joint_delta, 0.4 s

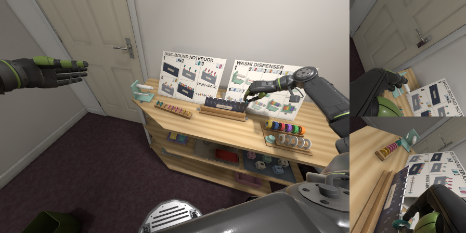R joints 40 75 -27 68 113 -70 -76, 493 -530 140, 28 -2 -96, 59 80 15, 1, tips 13 36 124, 16 59 126, 6 45 63, -10 43 56, -22 42 51. L joints 59 52 -23 119 65 -71 120, 522 170 389, 39 -90 -20, -83 -44 34, 96, tips 15 12 123, 21 -106 124, 4 -106 125, -13 -107 122, -28 -104 102. Torso joints 355. Base. Camera 99 -21 544, 67 -16 -73, -24 -97 0

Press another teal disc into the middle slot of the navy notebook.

R500500500500500500500502t502498500i500500500m500499509r500498506l500497506 B500500500
